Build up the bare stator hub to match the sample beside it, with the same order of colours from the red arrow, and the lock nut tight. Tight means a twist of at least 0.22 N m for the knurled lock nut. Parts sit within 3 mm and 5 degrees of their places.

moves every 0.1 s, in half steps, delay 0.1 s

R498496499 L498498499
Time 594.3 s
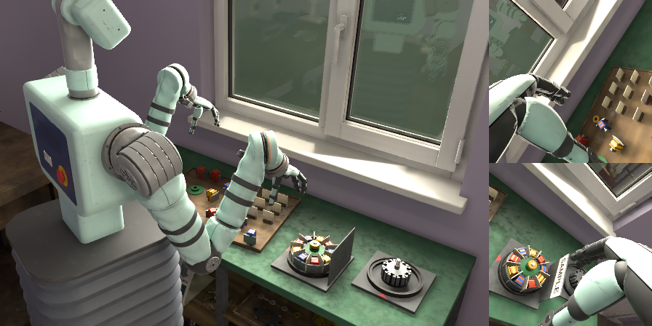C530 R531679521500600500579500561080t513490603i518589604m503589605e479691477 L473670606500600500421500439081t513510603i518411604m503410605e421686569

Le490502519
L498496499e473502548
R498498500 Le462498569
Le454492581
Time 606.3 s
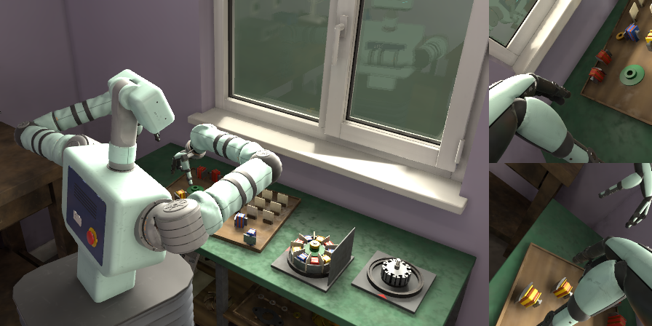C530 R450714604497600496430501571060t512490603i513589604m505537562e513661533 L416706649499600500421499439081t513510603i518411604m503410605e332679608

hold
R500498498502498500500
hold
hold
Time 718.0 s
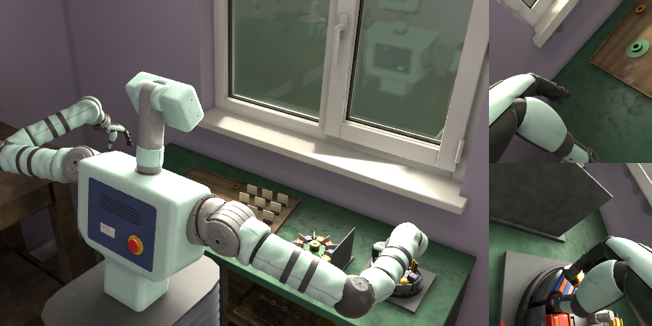C530 R602740524503600502477499597013t512522604i512557605m505538553e562692446 L395705636500600500442500419081t513510603i518411604m503410605e326679572

R489432505500496500500t500497500i500502500m500499504
R476422512500490500500t500495500i500505500m500500505
R462414522500486500500i500505500m500499504
R443422535500478500500m500500502
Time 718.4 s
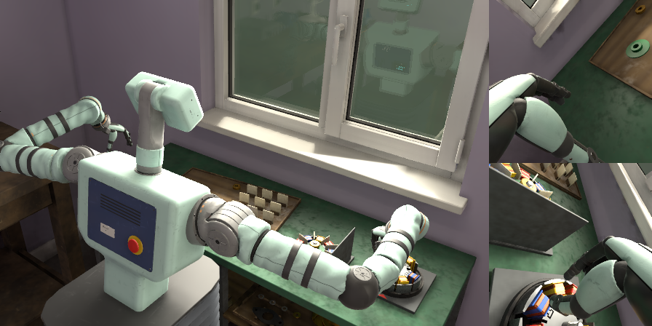C530 R598725526504600502473499596017t513518604i512560605m505537557e563683445 L395705636500600500442500419081t513510603i518411604m503410605e326679572

R424438544500470502500m500500505
R416464550500466502500
R410488553500464502500
R408498554500462502500
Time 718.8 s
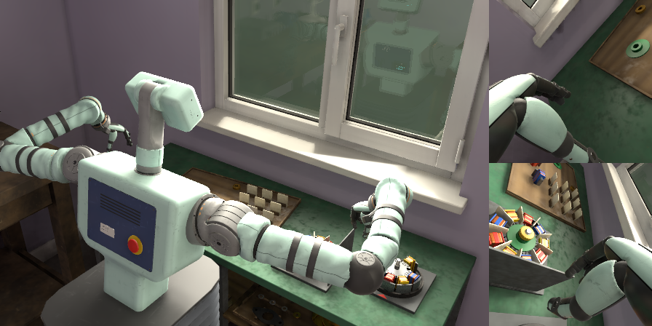C530 R582715536504600502452500588020t513517604i512562605m505537561e566681451 L395705636500600500442500419081t513510603i518411604m503410605e326679572

R410506553500462502500
R414522550500466502500
R416538550500468502500
R418542549500466502500
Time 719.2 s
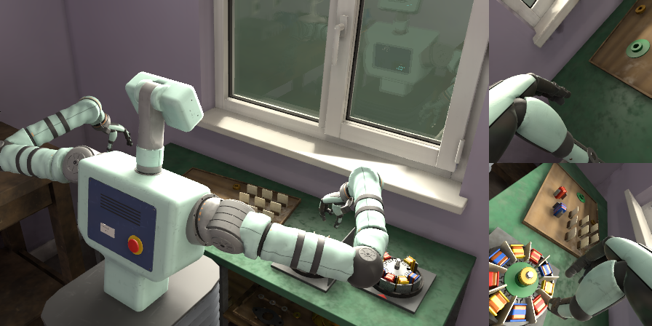C530 R563718548502600502430500572020t513517604i513562605m505537562e569688463 L395705636500600500442500419081t513510603i518411604m503410605e326679572

R418538549500466502500
R414522550500466502500
R410504551500464502500
R408496552500464500500
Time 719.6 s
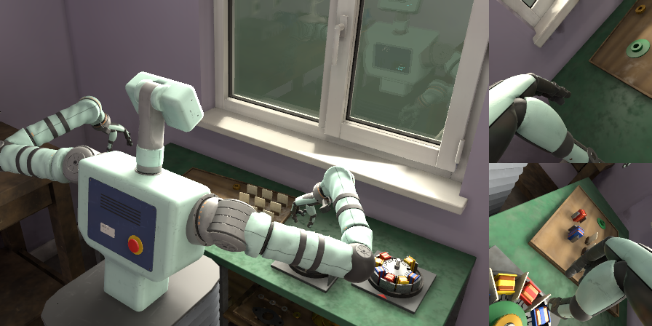C530 R544725559501600502414500551020t513517604i513562605m505537562e569696481 L395705636500600500442500419081t513510603i518411604m503410605e326679572

R408496554500464500500e483522599
R410496553500464500500e476520601
R410496553500464502500
R412496553500464502500
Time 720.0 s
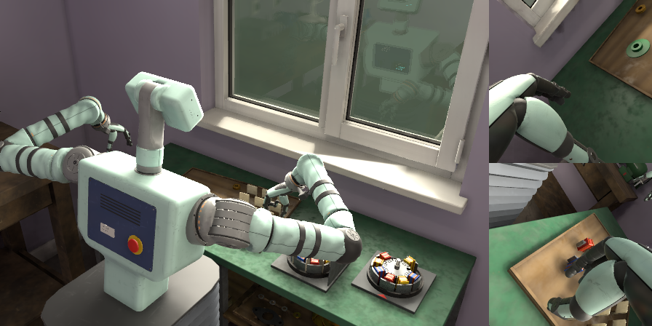C530 R524725572501600501403500525020t513517604i513562605m505537562e564699503 L395705637500600500442500419081t513510603i518411604m503410605e326679572

R412498551500466500500
R410496551502466500500
R410496551502464500500
R412496551500464500500
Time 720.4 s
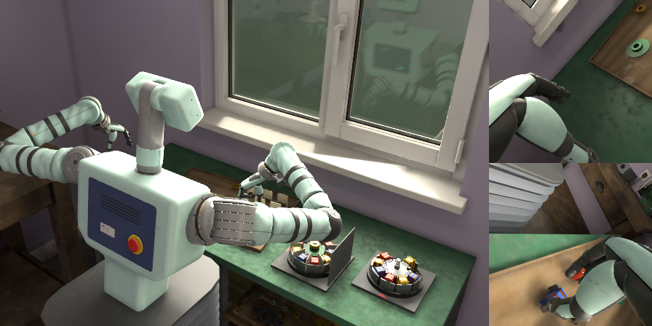C530 R504725584500600500400500498020t513517604i513562605m505537562e553698525 L395706637500600500442500419081t513510603i518411604m503410605e326679572

R414498550500466502500
R421502547502470501500
R432506540502472500500
R448514530502478500500
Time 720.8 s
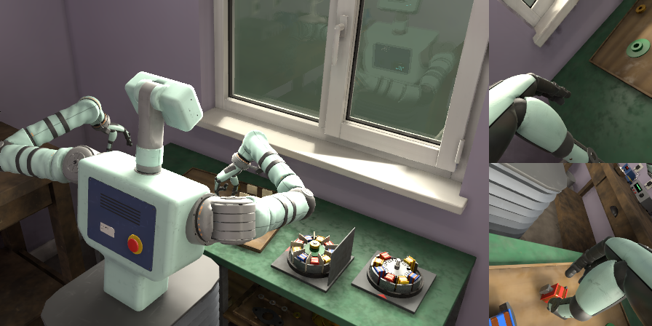C530 R486726595500600499404500473020t513517604i513562605m505537562e536694542 L395706637500600500442500419081t513510603i518411604m503410605e326679572

R462522520502486500500
R478528512502492501500
R491528504
R498518500
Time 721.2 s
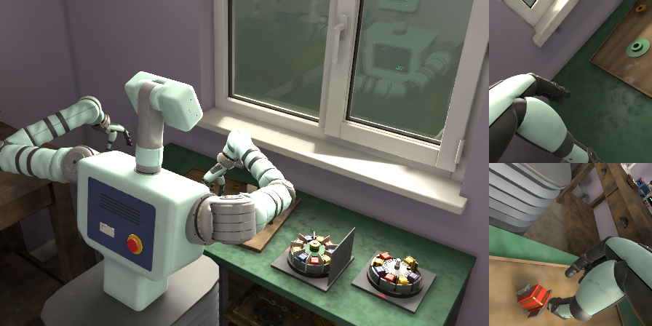C530 R478732599500600500407500463020t513517604i513562605m505537562e528696545 L395706637500600500442500419081t513510603i518411604m503410605e326679572

R500504498
R500496498500500500500
hold
hold
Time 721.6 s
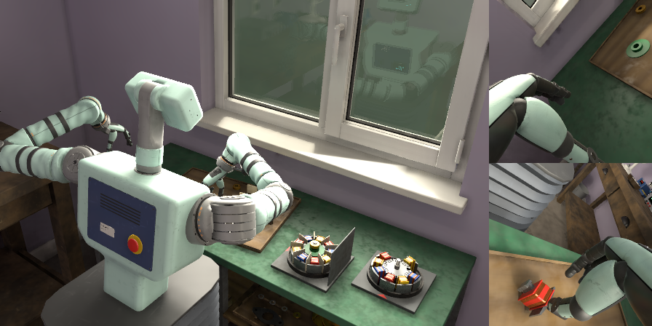C530 R478734600500600500407500463020t513517604i513562605m505537562e528696545 L395706637500600500442500419081t513510603i518411604m503410605e326679572

R501498496
hold
R501508498
R503526495502498500500
